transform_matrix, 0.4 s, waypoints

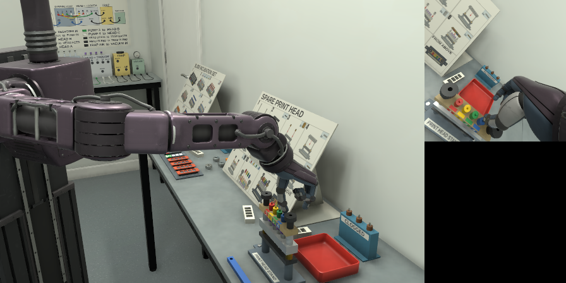R 611 77 159, -1 -1 -100, 69 72 -2, 19, tips 13 19 104, 12 64 105, 5 36 62, -8 33 55, -18 33 50. Base. Camera 808 -657 559, -44 84 -33, 89 45 -3
matrix: -0.723 0.690 -0.011 0.611 0.691 0.723 -0.014 0.077 -0.002 -0.018 -1.000 0.159; gripper: 0.019; thumb: 0.013 0.019 0.104; index: 0.012 0.064 0.105; middle: 0.005 0.036 0.062; ring: -0.008 0.033 0.055; little: -0.018 0.033 0.050
base: 0.000 0.000 0.000

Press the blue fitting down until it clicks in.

matrix: -0.723 0.690 -0.013 0.609 0.690 0.723 -0.016 0.077 -0.002 -0.021 -1.000 0.146; gripper: 0.024; thumb: 0.012 0.013 0.105; index: 0.012 0.063 0.105; ring: -0.008 0.033 0.056; little: -0.018 0.033 0.049
base: 0.000 0.000 -0.001
